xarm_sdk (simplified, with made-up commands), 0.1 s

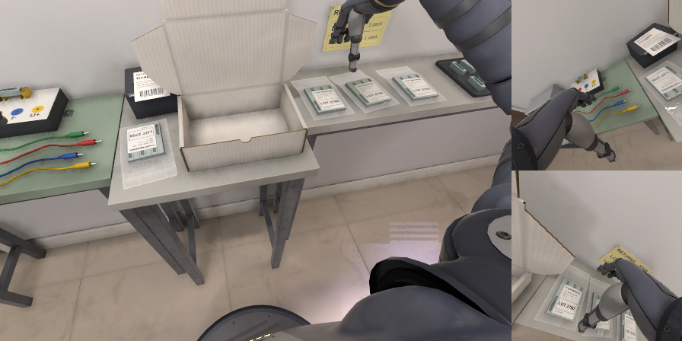R 537 -428 134, 0 0 -100, 96 -29 0, 96, tips 15 -12 123, 21 106 124, 4 106 125, -13 107 122, -28 104 102. L 523 239 140, 0 0 -100, -100 0 0, 96, tips 15 12 123, 21 -106 124, 4 -106 125, -13 -107 122, -28 -104 102. Base. Head -24 53. Camera 118 -30 423, 55 -24 -80, -40 -92 0
right.set_servo_cartesian([537.4, -427.5, 134.5, 179.8, -0.1, 73.1])
right.set_gripper_position(850)
right.move_thumb(14.9, -12.0, 123.1)
right.move_index(21.1, 105.6, 124.2)
right.move_middle(3.9, 106.3, 125.3)
right.move_ring(-12.6, 106.7, 121.6)
right.move_little(-28.1, 104.4, 102.2)
left.set_servo_cartesian([522.9, 238.7, 140.0, 179.8, 0.0, -89.8])
left.set_gripper_position(850)
left.move_thumb(15.1, 12.0, 123.1)
left.move_index(21.1, -105.7, 124.2)
left.move_middle(4.0, -106.2, 125.3)
left.move_ring(-12.5, -106.9, 121.5)
left.move_little(-28.1, -104.4, 102.2)
base.move(0.0, 0.0, 0.0)
head.move(-23.7, 53.3)

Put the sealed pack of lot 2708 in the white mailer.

right.set_servo_cartesian([536.7, -432.1, 132.8, 179.8, -0.1, 77.6])
right.move_thumb(14.9, -8.0, 124.1)
right.move_index(21.1, 101.6, 125.2)
right.move_middle(3.9, 102.3, 125.3)
right.move_ring(-12.6, 102.7, 121.6)
right.move_little(-28.1, 101.9, 103.7)
left.set_servo_cartesian([525.3, 231.2, 138.4, 179.8, 0.0, -94.3])
left.move_thumb(15.1, 8.5, 124.1)
left.move_index(21.1, -101.7, 125.2)
left.move_middle(4.0, -102.2, 125.3)
left.move_ring(-12.5, -102.9, 121.5)
left.move_little(-28.1, -101.9, 103.7)
